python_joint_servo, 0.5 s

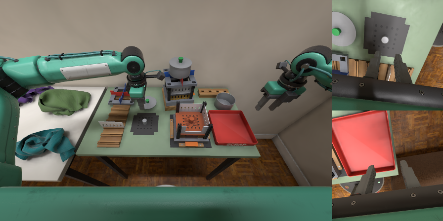R joints 102 79 -96 117 -86 94 -141, 472 -425 186, 1 0 -100, -1 -100 0, 48. L joints 94 35 -91 113 94 -91 -13, 508 107 167, 0 0 -100, -100 1 0, 26. Torso joints 569. Base. Head 0 50. Camera 132 -1 576, 64 0 -77, 0 -100 0
right.servo_j([1.777, 1.376, -1.669, 2.048, -1.493, 1.636, -2.458])
right.gripper.move(0.048)
left.servo_j([1.643, 0.616, -1.580, 1.977, 1.635, -1.581, -0.224])
left.gripper.move(0.026)
torso.move(0.569)
base.move(0.000, 0.000, 0.000)
head.move(-0.001, 0.874)

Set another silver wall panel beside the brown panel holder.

right.servo_j([1.777, 1.376, -1.669, 2.049, -1.493, 1.636, -2.457])
left.servo_j([1.656, 0.289, -1.549, 1.739, 1.656, -1.602, -0.133])
